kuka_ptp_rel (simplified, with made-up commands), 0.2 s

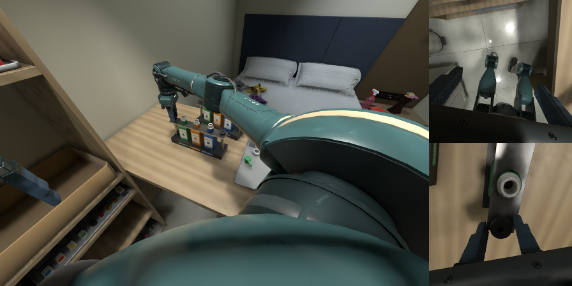R joints 83 23 -76 27 -103 90 142, 640 -331 143, -1 1 -100, -67 74 1, 39. L joints 155 26 -132 120 -39 67 -119, 334 112 331, 0 0 -100, 0 -100 0, 110. Torso joints 415. Base. Head -45 45. Camera 87 -58 546, 50 -50 -71, -71 -71 0

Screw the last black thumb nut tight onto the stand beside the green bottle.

R: PTP_REL {A1 0.09, A2 0.21, A3 -0.62, A4 0.13, A5 0.72, A6 -0.26, A7 -22.24}
